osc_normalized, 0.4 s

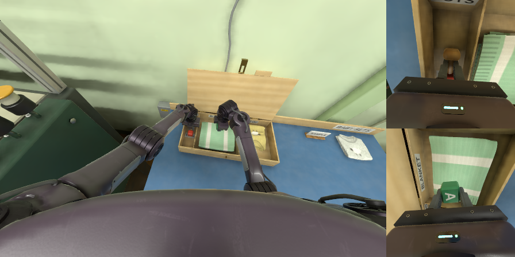R 552 -156 143, 21 0 -98, -98 0 -21, 39. L 608 10 30, 10 -2 -99, -18 -98 0, 13. Base. Head 0 57. Camera 126 -1 785, 54 0 -84, 0 -100 0

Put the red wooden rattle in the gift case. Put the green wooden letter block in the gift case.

[-0.002, -0.001, 0.001, 0.000, 0.000, 0.000, 0.39, 0.006, 0.002, -0.010, 0.000, 0.000, 0.000, 0.85, 0.000, 0.000, 0.000, 0.000, 0.000]
